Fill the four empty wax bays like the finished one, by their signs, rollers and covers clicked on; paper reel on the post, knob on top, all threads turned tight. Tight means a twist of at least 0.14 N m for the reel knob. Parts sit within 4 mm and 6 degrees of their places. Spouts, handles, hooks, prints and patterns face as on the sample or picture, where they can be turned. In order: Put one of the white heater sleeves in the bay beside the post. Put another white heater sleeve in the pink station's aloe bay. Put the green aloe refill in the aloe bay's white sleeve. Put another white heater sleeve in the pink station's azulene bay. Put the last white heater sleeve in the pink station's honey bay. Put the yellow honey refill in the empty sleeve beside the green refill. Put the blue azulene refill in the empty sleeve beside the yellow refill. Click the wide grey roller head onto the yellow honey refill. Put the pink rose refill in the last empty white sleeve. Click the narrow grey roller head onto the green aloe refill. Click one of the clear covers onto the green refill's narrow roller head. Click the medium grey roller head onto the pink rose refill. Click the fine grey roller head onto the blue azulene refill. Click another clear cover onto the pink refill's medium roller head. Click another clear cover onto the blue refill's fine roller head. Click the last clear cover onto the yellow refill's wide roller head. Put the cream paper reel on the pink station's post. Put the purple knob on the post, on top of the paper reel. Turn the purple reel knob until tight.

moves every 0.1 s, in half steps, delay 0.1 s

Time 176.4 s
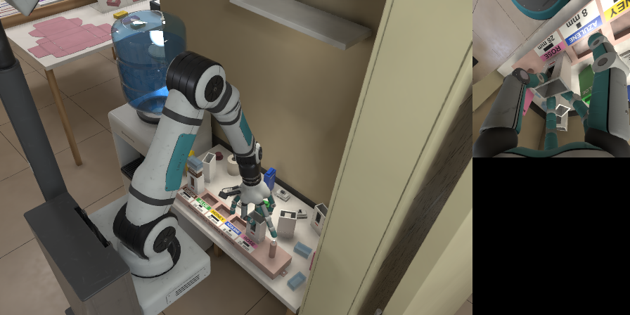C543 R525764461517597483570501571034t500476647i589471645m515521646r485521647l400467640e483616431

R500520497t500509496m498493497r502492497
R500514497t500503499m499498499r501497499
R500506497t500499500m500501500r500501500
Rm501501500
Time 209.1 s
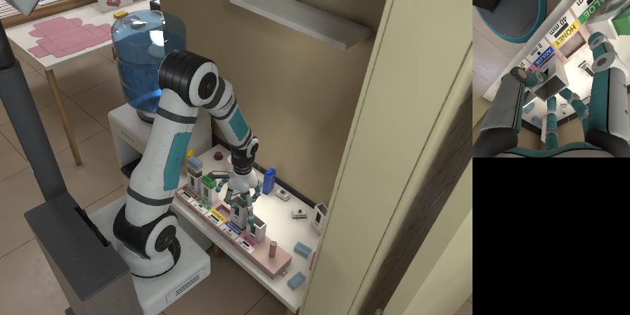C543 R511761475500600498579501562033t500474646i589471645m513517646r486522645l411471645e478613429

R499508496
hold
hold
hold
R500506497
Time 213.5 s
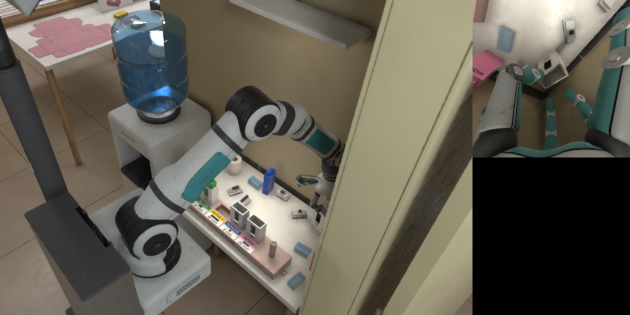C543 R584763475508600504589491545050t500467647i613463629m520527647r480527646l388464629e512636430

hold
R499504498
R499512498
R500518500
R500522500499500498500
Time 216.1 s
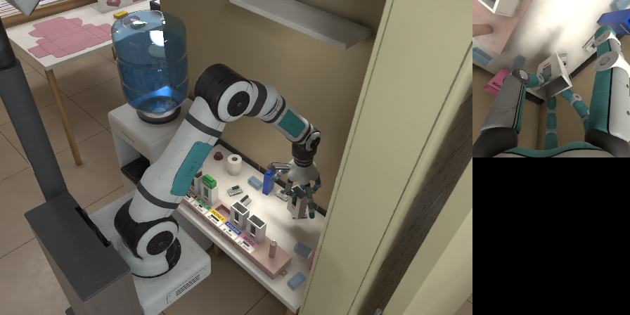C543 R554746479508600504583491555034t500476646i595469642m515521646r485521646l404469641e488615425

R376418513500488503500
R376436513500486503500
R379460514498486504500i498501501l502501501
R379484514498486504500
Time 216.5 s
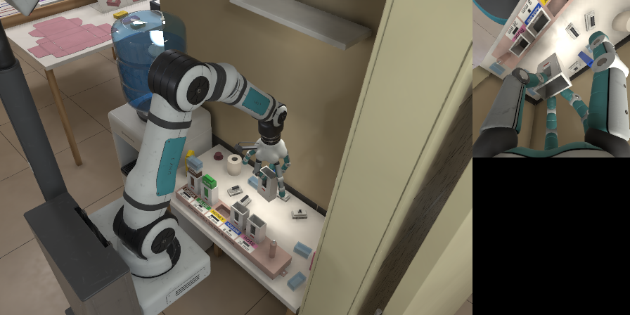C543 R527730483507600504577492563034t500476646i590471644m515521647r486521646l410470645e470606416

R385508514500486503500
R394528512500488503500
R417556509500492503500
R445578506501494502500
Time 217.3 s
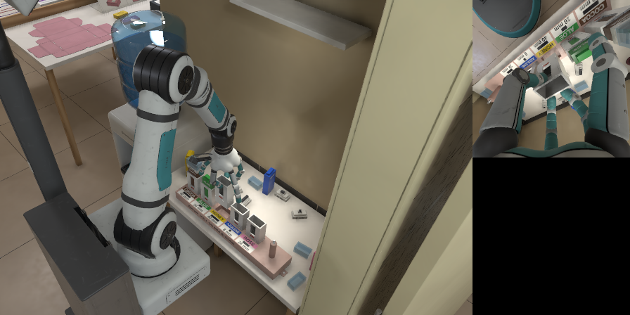C543 R497751487505600504569494572034t500476646i589471645m515521647r486521646l410471645e468609426

R500524497
R499510496
hold
hold
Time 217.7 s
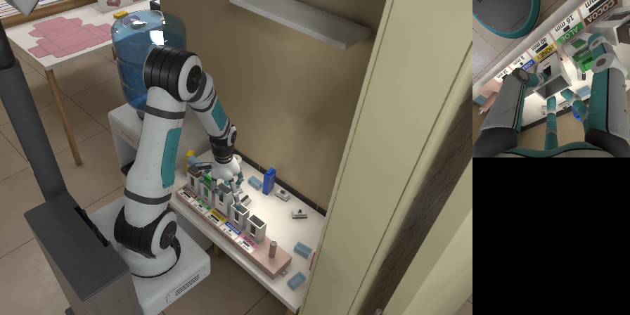C543 R498758487505600504569494572034t500475647i589471645m515521647r485521646l410471645e470612431

hold
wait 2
R502496499
hold
hold
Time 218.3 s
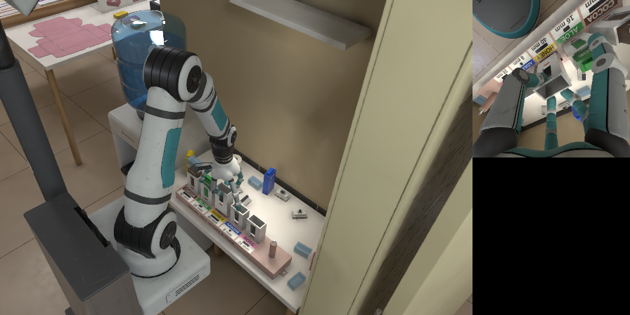C543 R498758487505600504569494572034t500475647i589471645m515521647r485521646l410471645e470612431

hold
R499500498
R500504500503502500500
R500510500m497490496r502492496
R499514498
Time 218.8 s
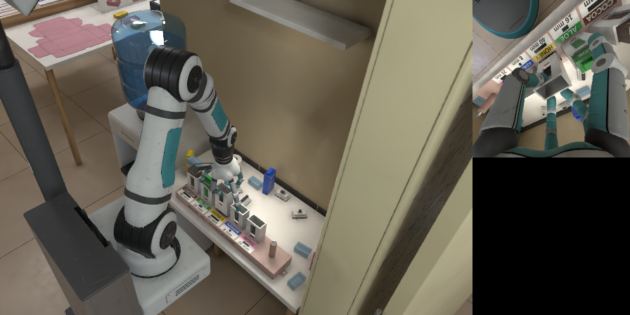C543 R498759488505600505570493571034t500475647i589471645m515521647r485521646l410471645e470612431

R499514498
R500514497
hold
hold
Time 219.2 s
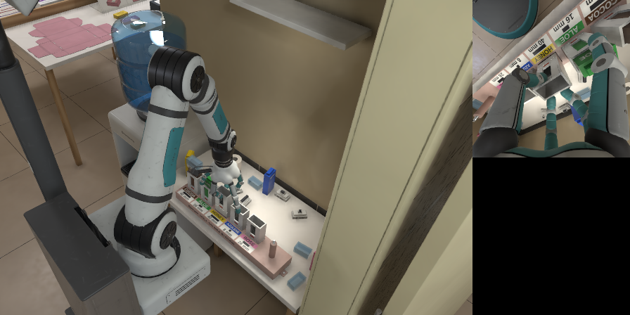C543 R498762488505600505570493571034t500475647i589471645m515520647r485520646l410471645e472614434

R500498497
hold
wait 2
R500506497
R500514497
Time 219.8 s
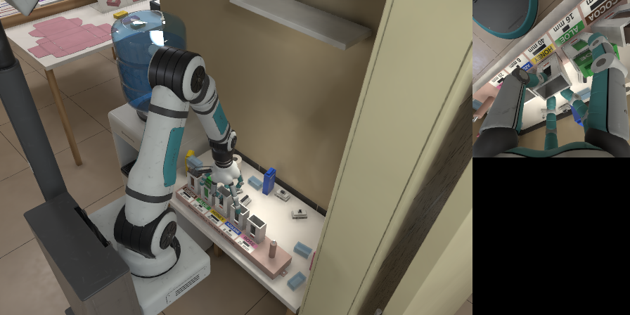C543 R498762488505600505570493571034t500475647i589471645m515520647r485520646l410471645e472614434

R500518497
R500518497t500509496m498493497r501494498
R499514496t500503499m499498499r500498499
R500506497t500499500m500501500r500501500
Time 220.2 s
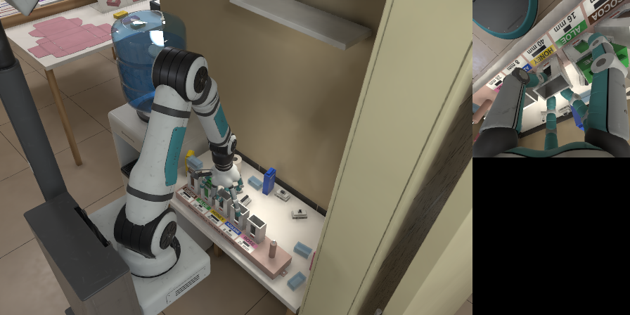C543 R498767488505600505570493571035t500475647i589471645m515520647r485521646l410471645e474617438

hold
Rt500499500m501500500r500501500
Rm501500500r499501500
Rt500497500m503502500r498502500
Rt500492499i508497496m505506499r496505500l492498496
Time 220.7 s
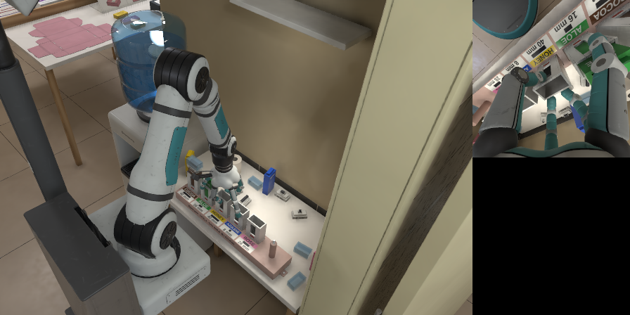C543 R498768488505600505570493571039t500472647i589471645m516522647r484523646l410471645e474617438

Rt500494499i513496492r496505500l485495491
Ri516495490m503504500r497503501l484495490
Ri513496491l486495490
R499488496i510497493l490497492
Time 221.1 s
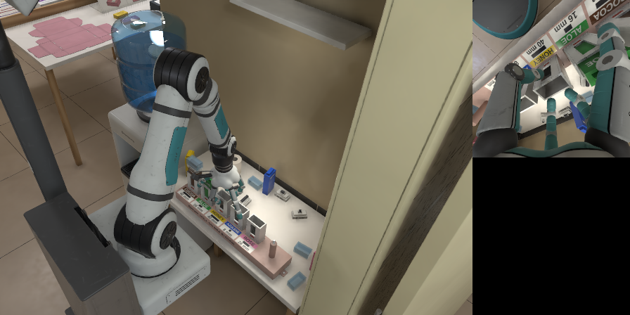C543 R498768488505600505570493571051t500467646i602467637m520527646r480527646l396466637e474617438

R499474496i508497494l493498494
R500454497m499500500
R500440497i503499497l498499498
R499442498
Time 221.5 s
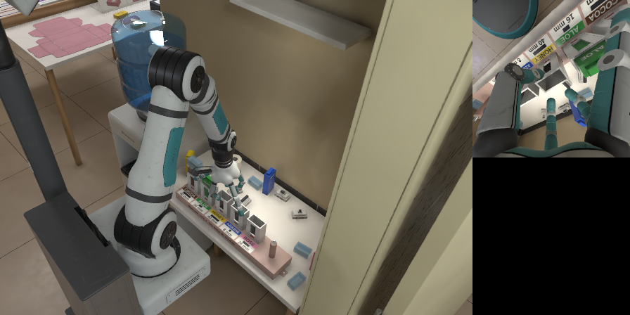C543 R498760488505600506570493571051t500467646i612464630m520528647r480527647l388464630e472614434

R499454498i502499498
R502474499i503499497
hold
hold
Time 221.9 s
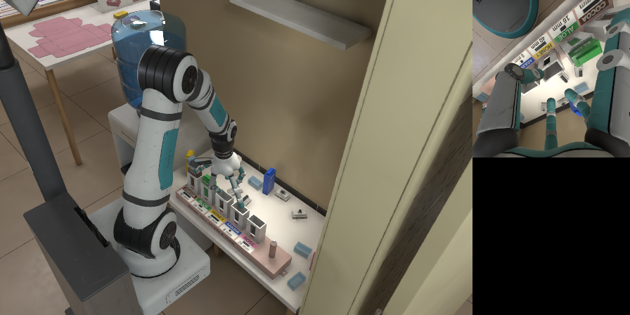C543 R498753488505600506570493571051t500467646i612464630m519528646r480527647l388463630e469610427

hold
hold
Rt500492503i498501501m505506503r495507502l503501503
Rt500474506i490503508m516521505r485521505l512504509
Rt500459504i481506513m526536503r474536503l521507515
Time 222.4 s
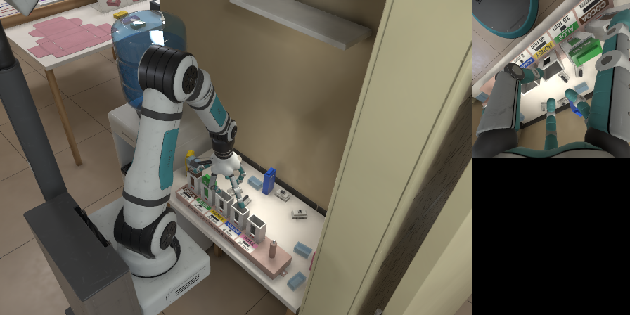C543 R498753488505600505570493571059t500462648i609465633m522530648r478530648l389464631e469610427

Rt500455498i479507512m528538498r472538498l523508514
Rt500468495m520527495r480528495
Rt500482495r490514495l509503504
hold
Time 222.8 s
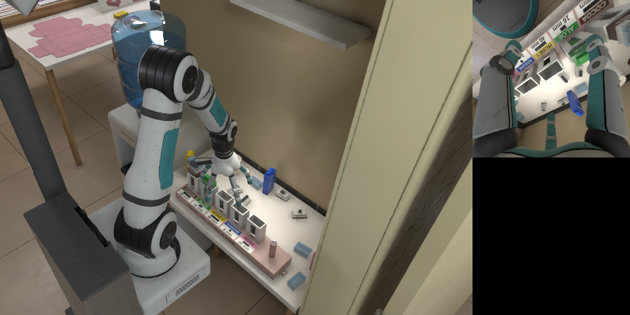C543 R498753488505600505570493571156t500414648i586472647m551570648r449570649l412472646e469610427

hold
hold
R494484505501506502500t500505500i498500500m499499500r501499500l503501501
R489470515501514502500t500509501i495501500m497496500r503496500l506502501
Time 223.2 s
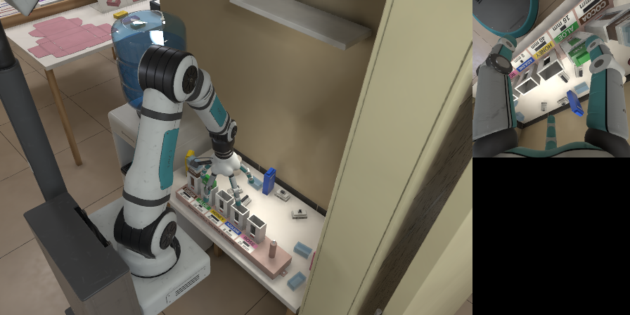C543 R498752488504600505570493571158t500410646i585472647m553572647r447572647l414472646e469610427

R480458529503524503500t500511500i492502500m495494500r505494500l509503500
R470454543505532506500t500510500i491503500m494492500r506492500l510503500
R465466549506538508500t500508499i490504499m494492499r506492499l510503499
R463486553505540509500t500506499i490504499m494492499r506491499l510503499
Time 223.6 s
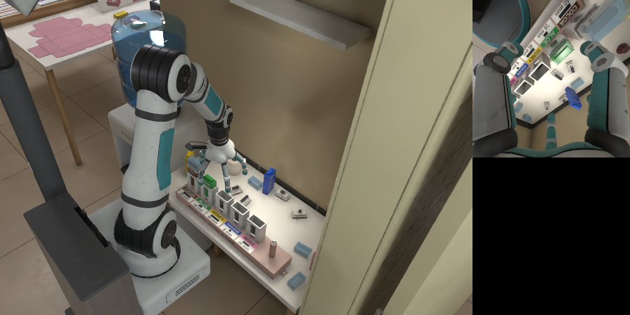C543 R492744496503600507584494555142t500423647i576475647m547564647r453564647l425476647e465608425

R462496555505540509500t500504500i490503500m494492500r506492500l510503500
R462498555505542509500t500505500i490503500m494492500r506491500l510503500
R463498553505542509500t500506500i490503500m494491500r506491500l511503500
R463498553505542509500t500507500i489504500m494491500r507491500l511504500
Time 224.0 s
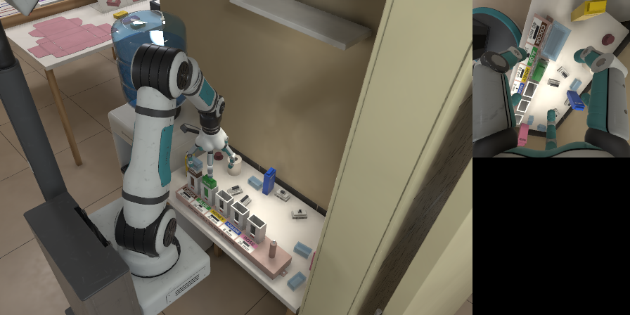C543 R483743511499599510598499521118t500430646i562480647m538553647r462553647l438480647e464611432

R463498553505542509500t500508500i489504500m494491500r507491500l511504500
R462498555505540509500t500508500i489504500m493491500r507490500l511504500
R462498557503536510500t500508500i489504500m493490500r507490500l511504500
R462500557502532509500t500508500i489504500m493490500r507490500l511504500
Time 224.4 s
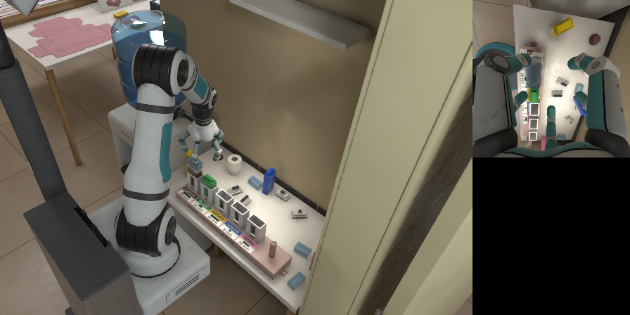C543 R475743522496599513600505494097t500439646i551484647m532544647r469543647l450484647e462614437

R459510560502522506500t500509500i489503500m493490500r507491500l511503500
R457524561503512503500t500510500i495501500m497496500r503496500l505501500
R459548560t500511500i495501500m497496500r503496500l505501500
R462566555t500511500m498497500
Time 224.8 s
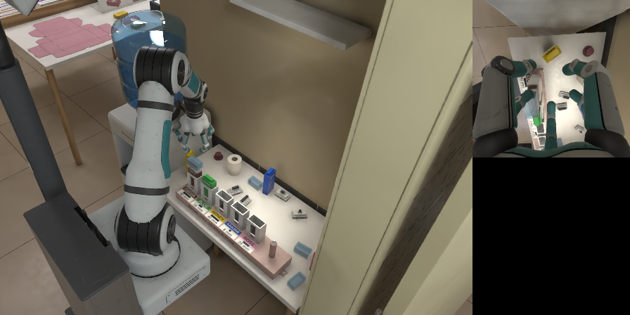C543 R465749538495599515597508479073t500452647i541487647m525535647r475534647l460487647e460623450

R473566540t500501500i495502499m497496499r503496499l504502499
R482552522t500504499i490503498m494491498r506492498l509503498
R492530506t500502500i499500500m499500500r500499500l500500501
R499512498i499500500m499499500r501499500l501500500
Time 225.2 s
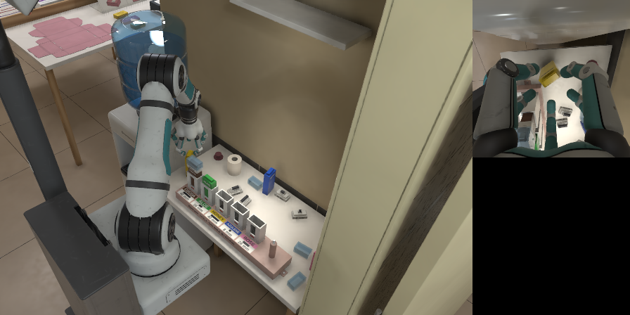C543 R461761545494599515597509479059t500458646i533489646m521529646r479528646l466489646e458631459

Rt500502501i505499501m503504501r497504501l496499501
hold
Rt500501500
hold
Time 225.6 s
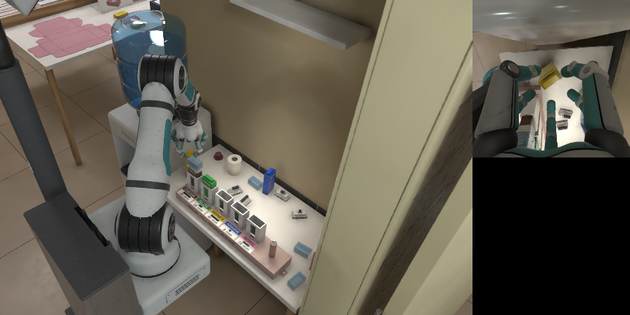C543 R461762545494599515598509480064t500460647i538488646m524532647r477532646l463488647e458631459

hold
R500504497
R502510499
R503520500501502502500
R502526499
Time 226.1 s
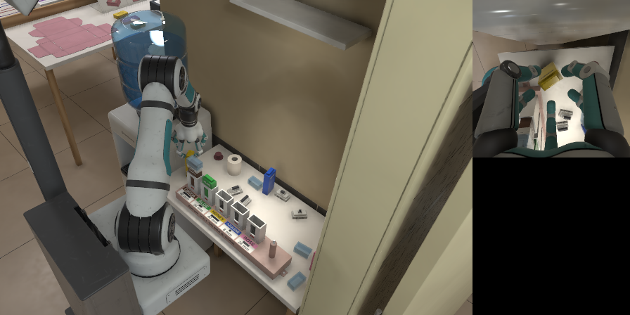C543 R461765545494599515597509479064t500460647i538488646m524532647r477532646l463488647e459633461

R502528499
R500528497
R500524497
R499518498t500502500i498500500m499499500r501499500l502500500
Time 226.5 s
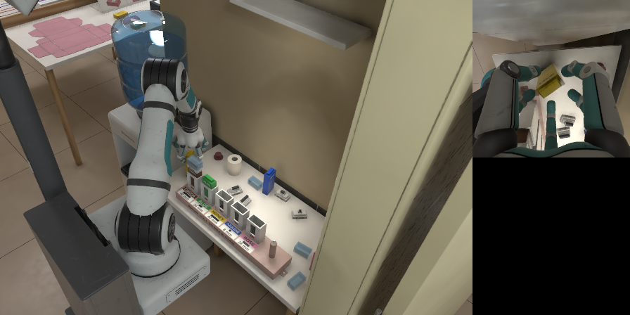C543 R461771545494599516597509479064t500460647i538488646m524532647r477532646l463488647e459636463

R500510497t500505500i495501500m497496500r503496500l505501500
R500504497
Rt500505500i495501500m497496500r503496500l505502500
Rt500505500i496502500m497496500r503496500l505502500
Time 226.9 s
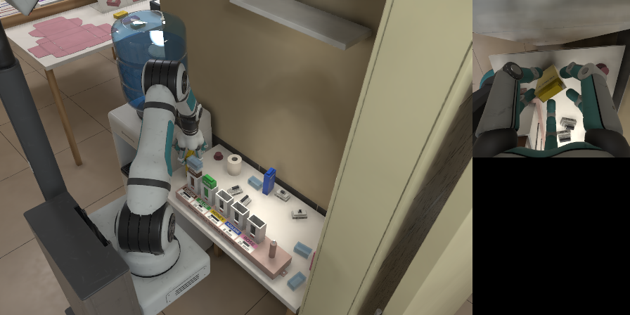C543 R461773545494599516597509479055t500465647i534489646m521529647r479529646l467489647e459638464

Rt500505500i496502500m497496500r503496500l505502500
Rt500505500i500501500m497496500r503496500l500500499
Rt500505500i500499500m497496500r503496500l499500500
Rt500505500m497496500r503496500
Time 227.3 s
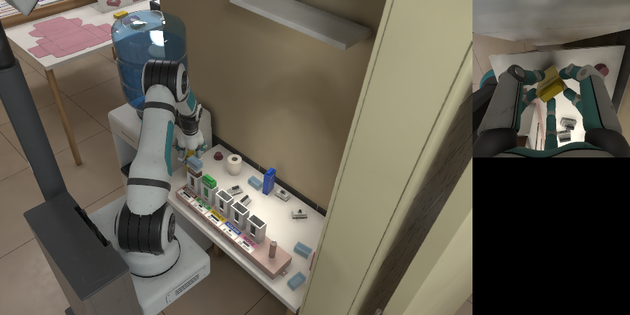C543 R461773545494599516597509479043t500471647i533490647m518524647r482524647l468490647e459638464

Rt500505500m497496500r503496500
Rt500505500m497496500r503496500
Rt500505500m497496500r503496500
Rt500505500m497496500r503496500
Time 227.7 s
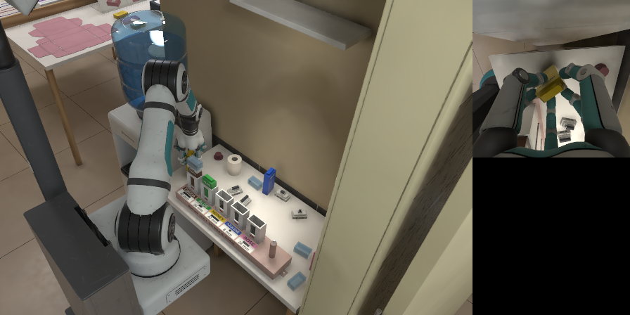C543 R461773545494599516597509479033t500476647i533489647m515520647r485520647l467490647e459638464

Rt500505500m497495500r503496500
Rt500505500m497495500r503496500
Rt500501499i498501499m499499499r501499499l502500499
Rt500505497i491503497m495494496r505493496l509502497
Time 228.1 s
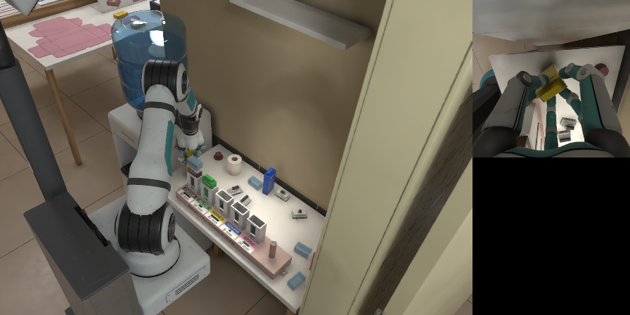C543 R461773545494599516597509479026t500480648i533489647m513517648r487518648l467490647e459638464

Rt500510494i485505494m491488492r508488492l515504494
Rt500514493i481506492m489484490r511484490l519506492
Rm491485490r509486490
Rt500509496i488503496m495490495r505491495l512504496
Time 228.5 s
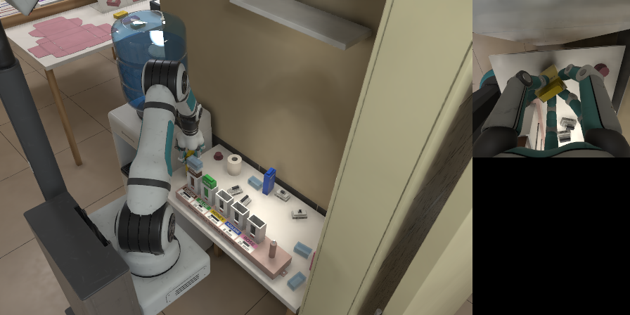C543 R461773545494599516597509479022t500481646i531490646m510516646r490516646l470490646e459638464

R500494497m496490494r504491495l512503495
R500484497t500509495r503491495
R500468497
R500442497
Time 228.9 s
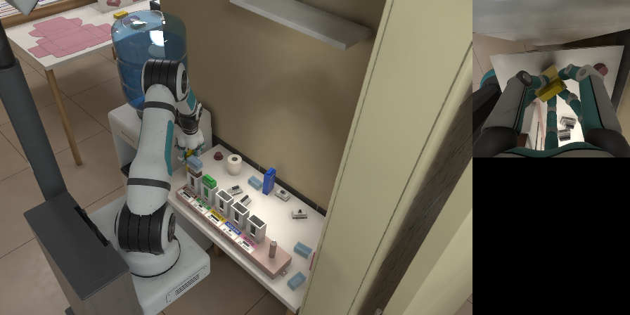C543 R461771545494599516597509479022t500481646i531490646m511516646r490516646l469491646e459637464

R500418497t500510495i487503495m496489494r503489495l513504495
R500402497t500512494i485504494m495487493r504488494l515504494
R501398494499498498500t500513493i483505493m494486492r505486493l517505493
R507398486499492498500i482505492m493485491r505486492l518505492
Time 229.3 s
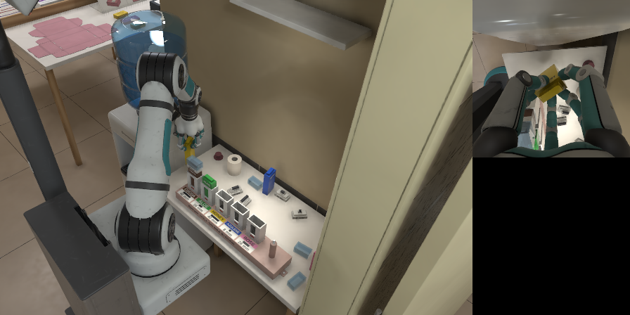C543 R462753545494599516597509479022t500481646i531490646m511516646r490516645l469491646e459629457

R516398472499482498500
R531398449497464497500m494485492
R545402429495448494500
R552418416495440494500
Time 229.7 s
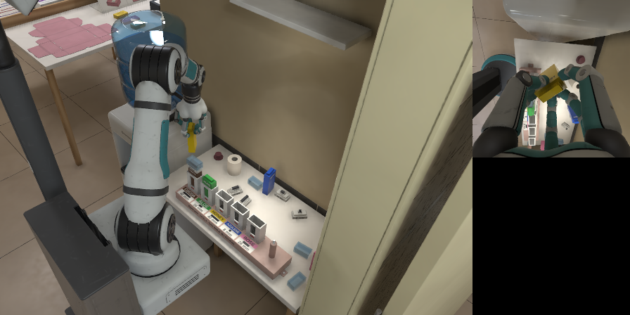C543 R468729535493599512600506505022t500481646i531490646m510515646r490516645l470491646e460615439

R556438410493436495500i483504493r504486493
R557464409495434497500
R559488408495434497500
R560512406495440497500
